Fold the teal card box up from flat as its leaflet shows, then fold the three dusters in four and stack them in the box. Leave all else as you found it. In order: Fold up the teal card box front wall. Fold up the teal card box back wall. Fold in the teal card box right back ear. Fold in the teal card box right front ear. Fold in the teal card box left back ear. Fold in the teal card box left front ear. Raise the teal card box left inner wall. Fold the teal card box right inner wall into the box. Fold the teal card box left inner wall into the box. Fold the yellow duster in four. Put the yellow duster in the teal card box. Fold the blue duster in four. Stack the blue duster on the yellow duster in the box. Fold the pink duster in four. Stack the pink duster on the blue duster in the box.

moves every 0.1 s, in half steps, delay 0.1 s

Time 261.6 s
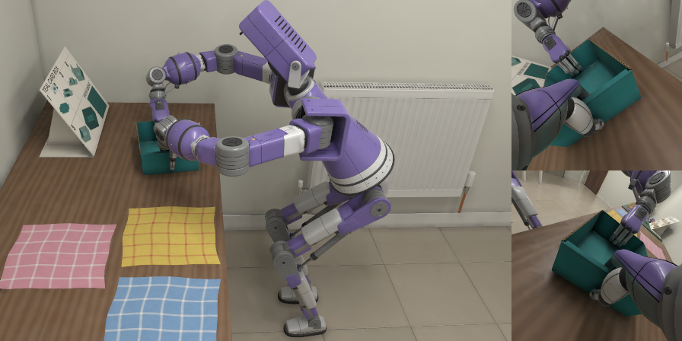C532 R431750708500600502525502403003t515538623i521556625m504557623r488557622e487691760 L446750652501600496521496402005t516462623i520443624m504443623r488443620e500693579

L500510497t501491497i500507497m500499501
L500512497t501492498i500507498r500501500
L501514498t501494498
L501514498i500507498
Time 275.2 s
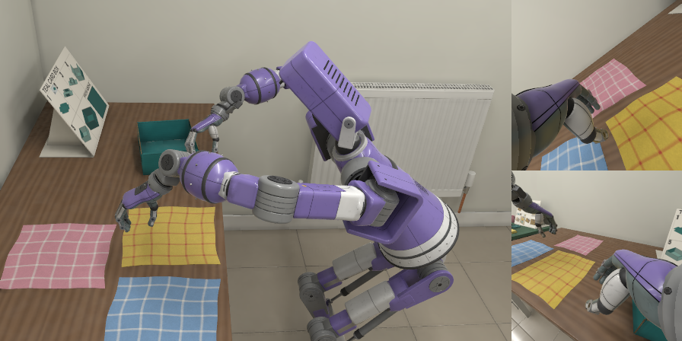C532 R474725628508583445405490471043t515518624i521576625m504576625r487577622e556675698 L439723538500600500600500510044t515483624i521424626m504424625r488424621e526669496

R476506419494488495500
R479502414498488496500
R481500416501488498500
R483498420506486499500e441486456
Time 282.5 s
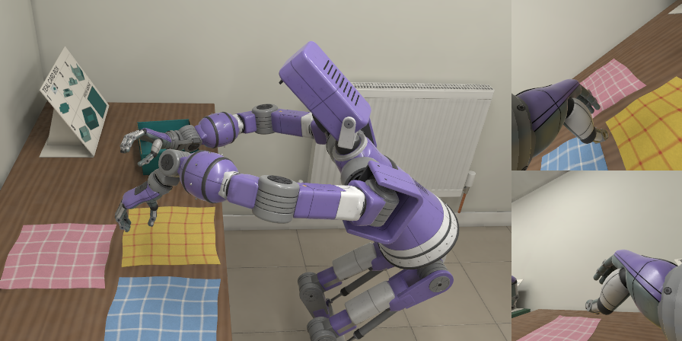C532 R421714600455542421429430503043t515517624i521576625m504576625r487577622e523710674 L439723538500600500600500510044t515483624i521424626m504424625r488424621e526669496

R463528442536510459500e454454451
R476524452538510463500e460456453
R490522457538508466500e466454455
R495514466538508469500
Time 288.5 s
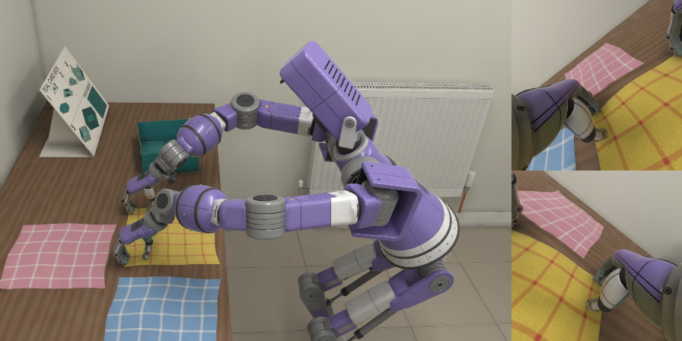C532 R429753590497600500400497491033t515521625i521570626m504569626r487567622e507689645 L435753538498600500600502509032t514479624i521434626m504432625r488430621e521685499

Rt500506500i500494500m500494500r500494500 Lt501495500i500507499m500505500r500504500
Rt500506500i500494500m500494500r500494500 Lt500495500i500507500m500505500r500504500
Rt500507500i500494500m500494500r500494500 Lt500494500m500505500r500504500
Rt500507500i500494500m500494500r500494500 Lt500494500i500505500m500505500r500504500
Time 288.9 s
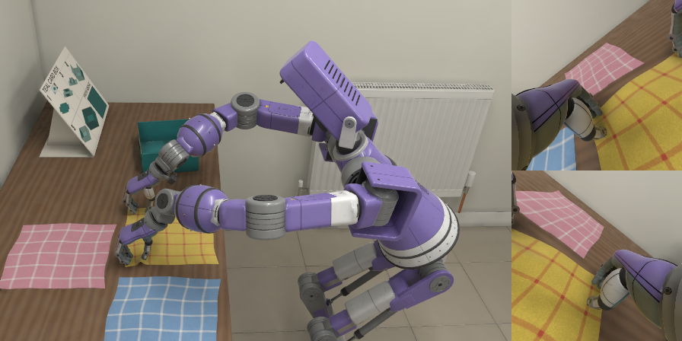C532 R429753590497600500400497491023t515525625i521564626m504563626r487561622e507689645 L435753537498600500600502509023t515477625i521440626m504437625r488435621e521685499

Rt500507500i500494500m500494500r500494500 Lt500493500i500507500m500505500r500504500
Rt500508499i500494499m500494499r500494499 L498510499t500493500i500508500m500505500r500504500
Rt500508499i500493499m500494499r500494499 Lt500492500i500509499m500505500r500504500
Rt500507500m500494500r500494500 Lt500492500i500509498m500505500r500504500
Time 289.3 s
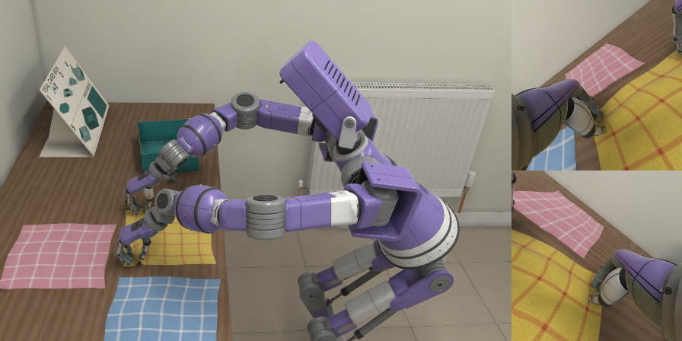C532 R429753590497600500400497491008t515532625i521556625m504555625r487553622e507689645 L435753537497600500600503510012t515471625i521445627m504444626r488440621e521685499

Rt500505500i500496500m500495500r500495500 Lt500491499m500506500r500504500
Rt500506500i500496500m500495500 Lt500491499m500506500r500504500
Rt500507500i500496500m500496500 L498508499t500492499m500506499r500504500
Rt500507500i500496500 Lt501491497i500502499m500503498r500506500
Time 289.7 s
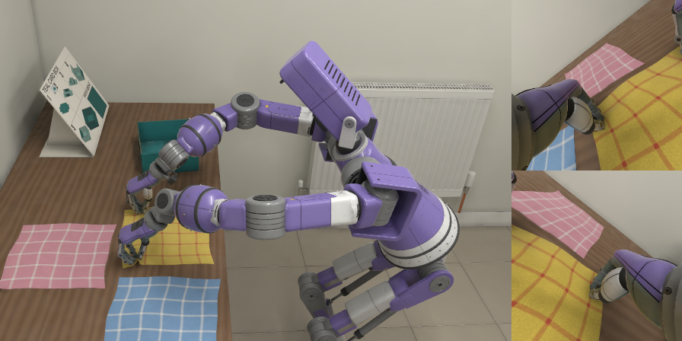C532 R429753590497600500400497491000t515539625i521551626m504548626r487547621e507689645 L435753538497600500600503509000t515465626i521453625m504449626r488446621e521685499

Rt500508499i500496499 L500510497t502479492i499510496m501507496r500508500
Rt500510496i500494498m501497498 Lt504468485i498516492m501510494
Rt502522491i499488495m501494496 Lt504467484i497517492m501511495
R499508502t504532484i498482492m501491495
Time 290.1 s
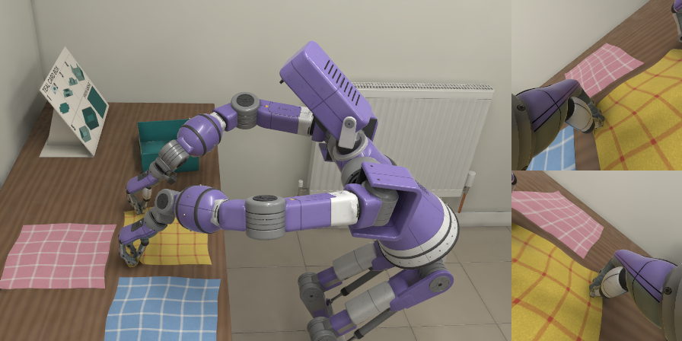C532 R429753590497600500400497491000t515542625i522550625m504547625r487547621e507689645 L435753538497600500600503509000t514459624i521455624m502451625r488453621e521685499

Rt504534482i497480490m501491494 L500508497t505470485
Rt504532483m501491495
hold
R499506502
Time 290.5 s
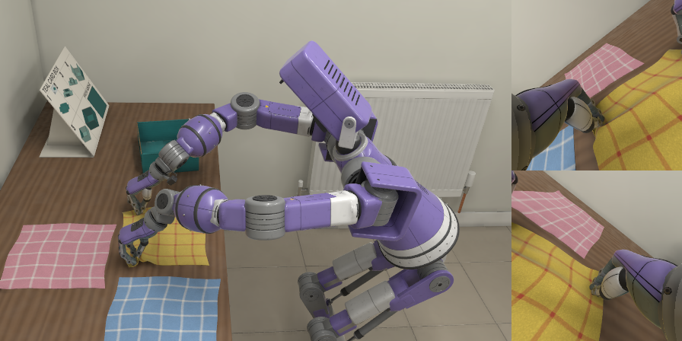C532 R429753590497600500400497491000t514545624i521551626m504545624r487547621e507689645 L434753538497600500600503509000t513459624i521455624m502451625r488454621e521685499

R499508502 L500510497
hold
hold
hold
hold
hold
R499510502
hold
hold
R499508502
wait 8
R499506502t504526487i498483492m500495497r500502501 L501508496
R499502502501500498500t502505496i500501500m499511502r500508501 L501504496
R499496502501500496500t501482501i501518501m499523502r498524501 L500502497
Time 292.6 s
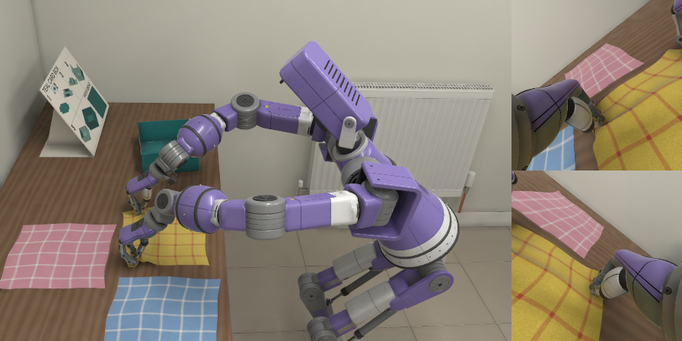C532 R428753590497600500400497491000t515545624i522551626m504546625r487548622e507689645 L434753538497600500600503509000t513459624i521455624m502451625r488454621e521685499

R499490502t501476502i499523500m499528501r500523500 L500498497500500497500
R499486502500500497500t500474502i499522499m500519500r501515499 L501496498
R498484499500500497500m501510499r502509499 L500492500t506470485
R495486496i500504499 L500490500
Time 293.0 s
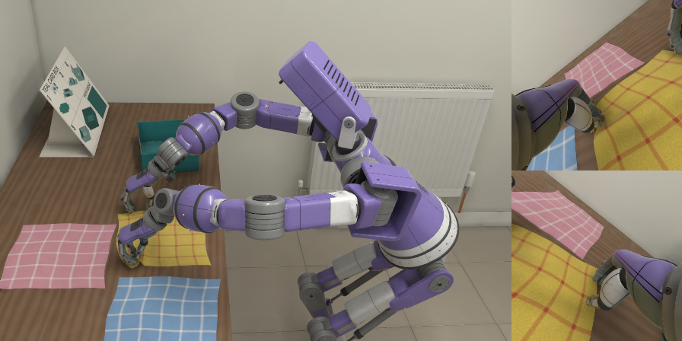C532 R428750590500600500400500491040t515520625i521576626m504574626r487573622e507688644 L435752537498600500600502509000t513458624i521455624m502451625r488454621e521684499

R491492496501500498500r500504500 L500490500i497517491
R488498496m500501500 L500492500500500497500t506470485
R486500495 L500492500
R485500494 L500492500
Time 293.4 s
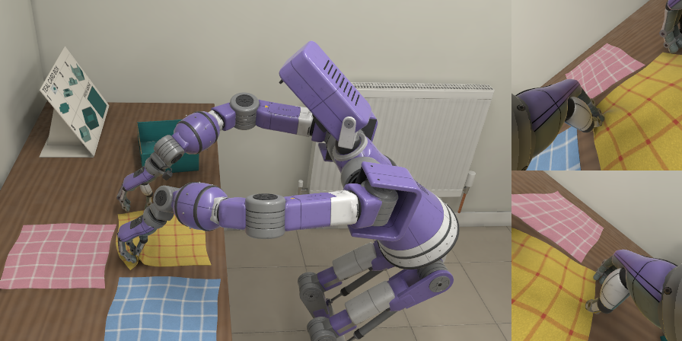C532 R426749590501600500400501491044t515517625i521576625m504576625r488577622e506688642 L435750537500600500600501509000t513458623i521455624m502450626r488454621e521684499

R486500492 L500492500
R489500494 L498494499501500498500m503511494
R491500498 L498494499
hold
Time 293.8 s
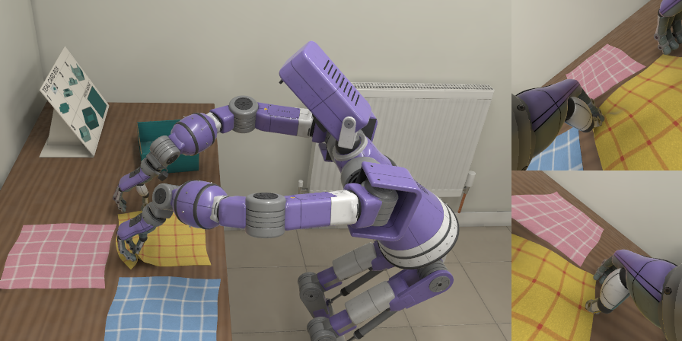C532 R424749588501600500400501491044t515517625i521576625m504576625r488577622e506689638 L434749537500600500600500509000t513458623i521455624m502450626r488454621e521683499

R498500499
hold
hold
R499500494
R497502488
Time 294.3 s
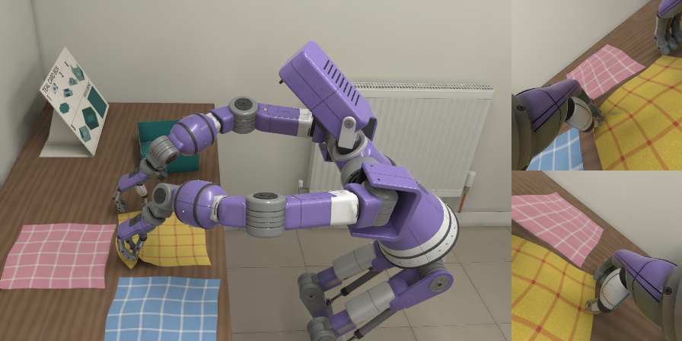C532 R423749588500600500400500491044t515517625i521576625m504576625r488577622e505689638 L434748537500600500600500509000t513458623i521455624m502450626r488454621e521683499

R496504482
R496506479
R496508485
R498510493
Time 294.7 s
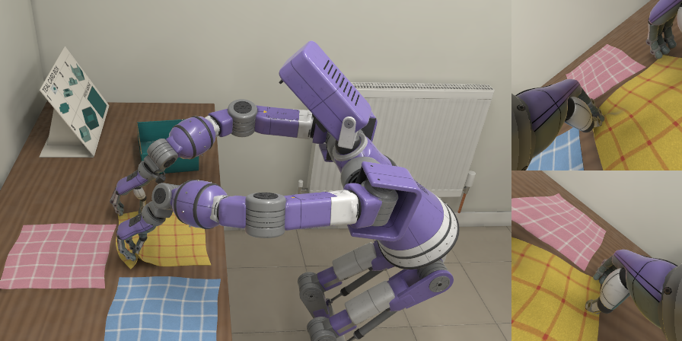C532 R423750584501600500400501491044t515517625i521576625m504576625r488577622e505690634 L434748537500600500600500509000t513458623i521455624m502450626r488454621e521683499

hold
hold
hold
R500502500
R500506500
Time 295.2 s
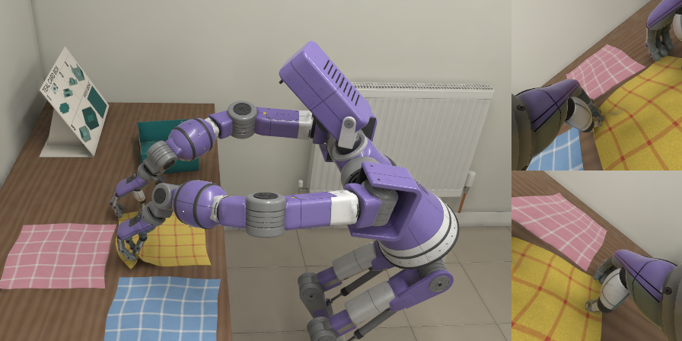C532 R422751584500600500400500491044t515517625i521576625m504576625r488577622e505691633 L434748537500600500600500509000t513458623i521455624m502450626r488454621e521683499

R500508500
R500508500
R500508500
R500508500
